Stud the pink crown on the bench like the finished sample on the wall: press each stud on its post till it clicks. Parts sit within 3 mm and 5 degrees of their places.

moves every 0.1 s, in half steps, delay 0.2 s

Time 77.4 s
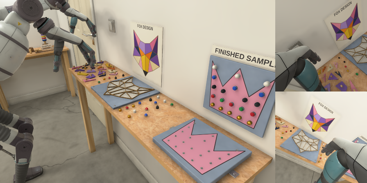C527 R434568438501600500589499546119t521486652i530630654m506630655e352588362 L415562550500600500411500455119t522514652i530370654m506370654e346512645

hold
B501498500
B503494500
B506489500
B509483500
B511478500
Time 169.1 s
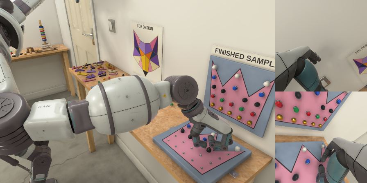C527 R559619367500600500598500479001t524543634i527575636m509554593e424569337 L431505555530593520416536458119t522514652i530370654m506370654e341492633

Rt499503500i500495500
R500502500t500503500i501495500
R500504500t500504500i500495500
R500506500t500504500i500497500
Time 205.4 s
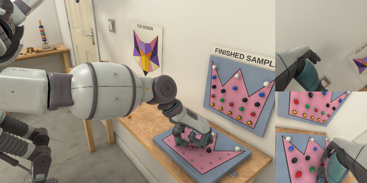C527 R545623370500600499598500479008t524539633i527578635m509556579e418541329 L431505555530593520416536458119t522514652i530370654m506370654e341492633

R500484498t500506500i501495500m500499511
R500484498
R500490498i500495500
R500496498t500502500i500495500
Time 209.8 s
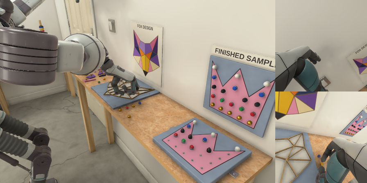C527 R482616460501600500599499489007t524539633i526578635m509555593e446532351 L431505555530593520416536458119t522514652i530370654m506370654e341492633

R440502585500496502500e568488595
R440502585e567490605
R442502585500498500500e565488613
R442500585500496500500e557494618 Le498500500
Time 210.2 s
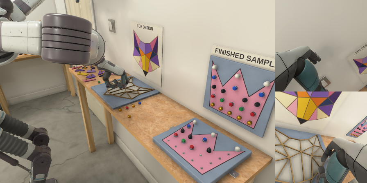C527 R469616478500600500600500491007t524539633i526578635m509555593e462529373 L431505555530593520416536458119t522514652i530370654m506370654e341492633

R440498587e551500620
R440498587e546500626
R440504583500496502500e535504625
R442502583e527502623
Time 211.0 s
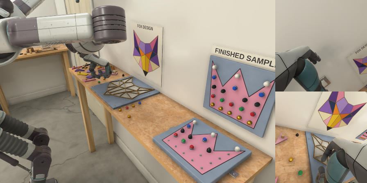C527 R443617514500600500600500495007t524539633i526578635m509555593e478530426 L431505555530593520416535458119t522514652i530370654m506370654e341492633

R477508531e500510546
R487504517
hold
R500500500500498500500
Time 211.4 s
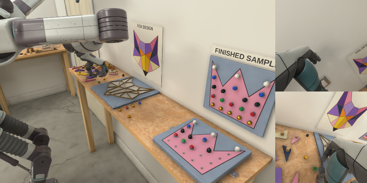C527 R438619522500600500600500496007t524539633i526578635m509555593e478532438 L431505555530593520416535458119t522514652i530370654m506370654e341492633

hold
hold
R500520506
R500538510
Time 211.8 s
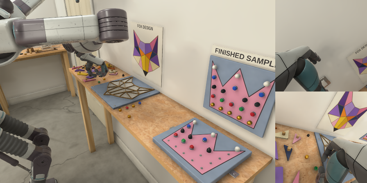C527 R438619522500600500600500497007t524539633i526578635m509555593e478532437 L431505555530593520416536458119t522514652i530370654m506370654e341492633

R500542508
R500534502e500518506
R500524500e500510504
R500516498t500503500i500499500e500506502
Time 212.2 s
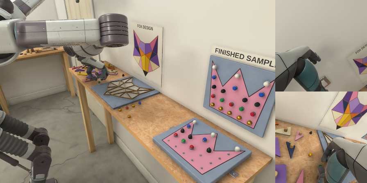C527 R438627523500600500600500497007t524539633i526578635m509555593e478538440 L431505555530593520416536458119t522514652i530370654m506370654e341492633

R498510498t500506500i501495500
R500504502
Rt500504500i501495500
R500502500t500500499i500499499
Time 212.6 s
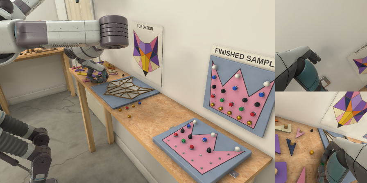C527 R438629523500600500600500497001t524543634i527574635m509555593e478539441 L431505555530593520416536458119t522514652i530370654m506370654e341492633

Rt500504497i500495497m500499497
Rt501508495i501492495m500499496
R500498500t501509495i501491495
R500486500t502510496i502490496m500500496
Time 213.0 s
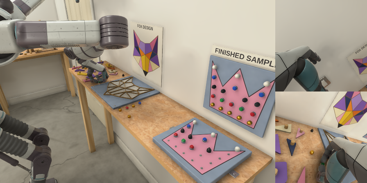C527 R438629523500600500600500497000t524544632i527573635m509554591e478539441 L431505555530593520416536458119t522514652i530370654m506370654e341492633

R502472498t501506497i501493497m500500496
R509458488t501503499i501496499m500500496
R521452473500502502500m500500496e500462452
R536460450500504502500m500500496e499462422
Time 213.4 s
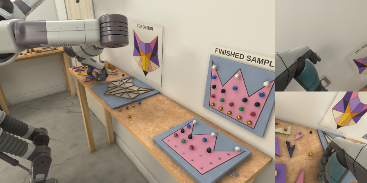C527 R439624522500600500600500497000t524544633i527573635m509554586e478536438 L431505555530593520416536458119t522514652i530370654m506370654e341492633

R549476430t500504499i500495498m500500496e493476394
R558490417498504500500e489482380
R562496413t500506498i501494498m500501497e481484375
R560500411500504500500t501507497i501493497e472492367
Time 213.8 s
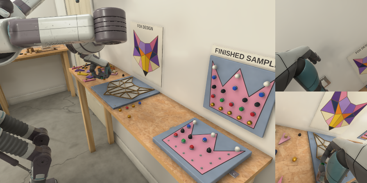C527 R449618508500600500600500494000t524543633i527573635m509554581e477529416 L431505555530593520416536458119t522514652i530370654m506370654e341492633

R560500413500504500500t501508496i501492496m500501498e464500369
R560500413500504498500t502509496i502491495m500501499e457502378
R560500413500504498500t502510495i502490494e451498382
R560500411500504500500t502511495e443500384
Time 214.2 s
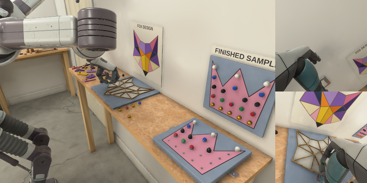C527 R464618487500600500600500491000t524544633i527573636m509556579e469529388 L431504555530593520416536458119t522514652i530370654m506370654e341492633

R560500413500506500500e439506387
R560498413e433510395
R560500413500504498500e432512405
R560500413500504500500
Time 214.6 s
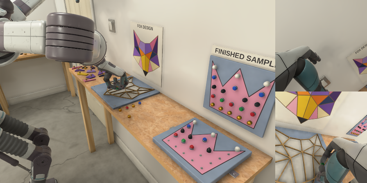C527 R475618470500600500599500488000t524544633i527573635m509556578e456529363 L431504555530593520416536458119t522514652i530370654m506370654e341492633

R562498413500504500500
R560500413500504498500
R560500413500506498500
R560500413
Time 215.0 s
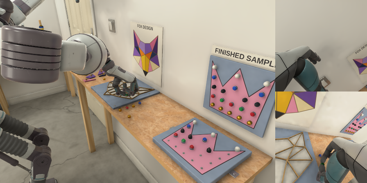C527 R489618451500600500599501485000t524544633i527573635m509556578e440534345 L431505555530593520416536458119t522514652i530370654m506370654e341492633

R560500413500504500500
R560500413500504500500
R560500413500504498500
R560500413498506498500
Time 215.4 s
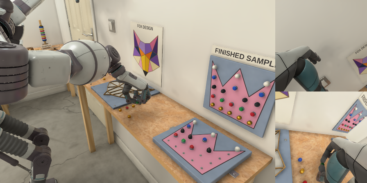C527 R502618432499600500598501482000t524544633i527573635m509556578e427538334 L431505555530593520416536458119t522514652i530370654m506370654e341492633

R558500413
R560498415500504498500
R560500413500504498500
R560500413500504498500e477510489
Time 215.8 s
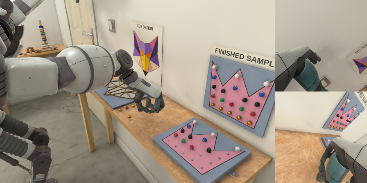C527 R515618413499600500598501479000t524544633i527573635m509556578e419540329 L431505555530593520416536458119t522514652i530370654m506370654e341492633

R560500413500504500500e484510493
R560498413500504500500e490506496
R560498413500506498500e494500498
R560500413
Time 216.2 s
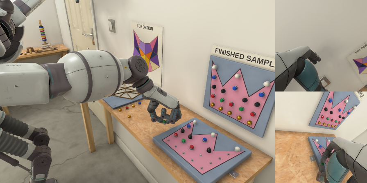C527 R529617394499600500597501476000t524544633i527573635m509556578e415541327 L431505555530593520416536458119t522514652i530370654m506370654e341492633

R560500415500504498500
R556502417498504498500
R555502424498504498500
R547504434500504498500
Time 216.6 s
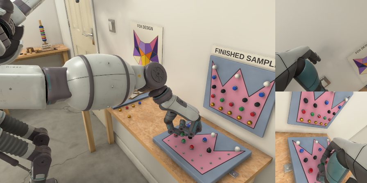C527 R542618375499600500596501473000t524544633i527573635m509556578e416541328 L431505555530593520416536458119t522514652i530370654m506370654e341492633

R536510448
R525516467498502498500
R513518481
R506512492t501509496i502491495
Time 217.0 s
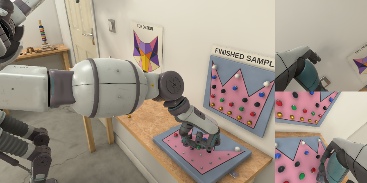C527 R550620363500600500596500471000t524544633i527573635m509556578e420540330 L431505555530593520416536458119t522514652i530370654m506370654e341492633

Rt501505498i501494497
Rt501504498i501495497
hold
hold
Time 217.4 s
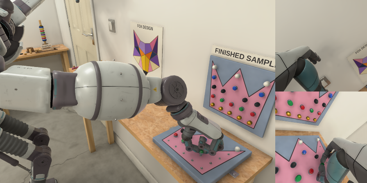C527 R551621362500600500596500471000t524543633i527573635m509556578e420540330 L431505555530593520416536458119t522514652i530370654m506370654e341492633

R500502502
R498504502
R498506500
R500508500
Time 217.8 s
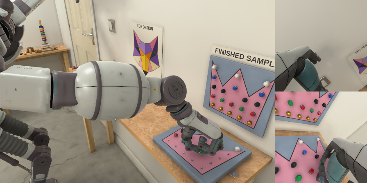C527 R551622362500600500596500471001t525543633i527573635m509556578e420540330 L431505555530593520416536458119t522514652i530370654m506370654e341492633

R500510500
R500510500
R500508500
Rt501506498i501494497
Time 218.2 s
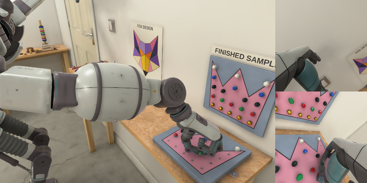C527 R551623362500600500596500471001t525543633i527573635m509556578e420540330 L431505555530593520416536458119t522514652i530370654m506370654e341492633

Rt501507498i501493497
Rt501508497i502492496
Rt501506498i501493497
R500500500t500502499i500498499
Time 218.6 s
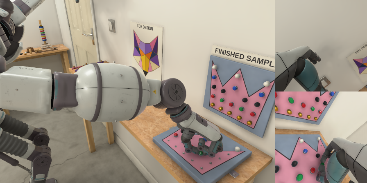C527 R551623362500600500596500471000t524544633i527573635m509556578e421540330 L431505555530593520416536458119t522514652i530370654m506370654e341492633

Rt500499500i499500500
Ri500501500
Rt500498500
Ri500501500
